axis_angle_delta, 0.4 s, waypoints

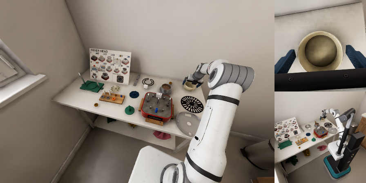R 778 -8 43, 33 3 -95, 8 -100 0, 110. Base. Head 24 46. Camera -2 183 608, 64 28 -72, 41 -91 0

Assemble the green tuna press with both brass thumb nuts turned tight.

position: 0.0 0.1 -0.1; rotation: -0.92 -0.38 0.06 0.5; gripper: 8.4
